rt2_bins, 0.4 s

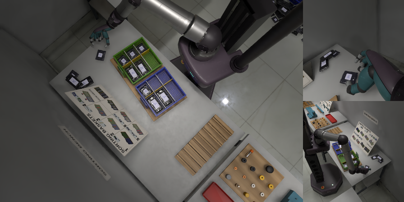R 517 -356 828, 50 62 -60, 78 -62 0, 41, tips 15 9 117, 15 85 118, 7 44 74, -10 41 63, -22 40 57. Base. Camera 473 262 1972, -7 -15 -99, -89 45 0

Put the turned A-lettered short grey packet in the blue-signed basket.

0 130 129 126 48 189 117 147 128 128 128 128 128 128 128 128 128 128 127 130 129 128 129 128 128 128
